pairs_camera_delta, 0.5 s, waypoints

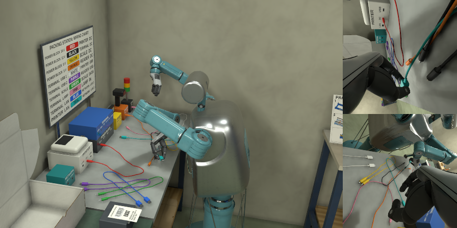R -111 -119 2230, -29 91 31, 31 40 -86, 12, tips 18 28 107, 17 66 108, 7 44 74. L -56 223 1820, 21 92 -32, 94 -10 33, 5, tips 15 -31 124, 16 -59 126, 7 -44 66. Base. Camera 974, 4 -92 -40

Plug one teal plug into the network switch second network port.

R: position x=+0 y=+0 z=+0 grip=+1 thumb thumb_x=+0 thumb_y=+0 thumb_z=+0 index index_x=+0 index_y=+1 index_z=+0 middle middle_x=+0 middle_y=+0 middle_z=+0 | L: position x=-56 y=-43 z=-32 rotation rx=-0.4 ry=+10.7 rz=+4.6 grip=-5 thumb thumb_x=+1 thumb_y=-7 thumb_z=-2 index index_x=+1 index_y=+6 index_z=-2 middle middle_x=+0 middle_y=+0 middle_z=+1 | base forward=+0 left=+0 turn_left=+0.0
